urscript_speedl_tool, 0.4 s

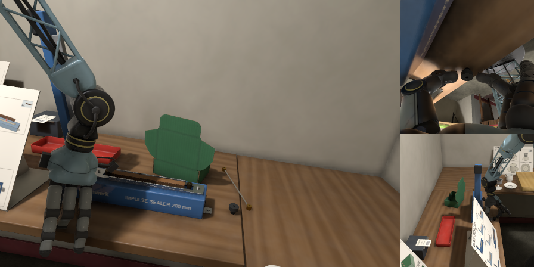R -284 423 489, -25 95 -16, 53 -1 -85, 36, tips 0 -31 157, 30 115 164, 0 29 160, -30 115 165. Camera 437, 4 34 94, 99 -12 0

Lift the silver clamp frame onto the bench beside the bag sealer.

speedl(in_tool([-0.005, 0.010, -0.060, 0.00, 0.00, 0.00]), a=5)
rq_move(187)
set_thumb([0.000, -0.007, 0.000])
set_index([0.000, 0.005, -0.005])
set_middle([0.000, 0.007, -0.001])
set_ring([0.000, 0.009, -0.007])
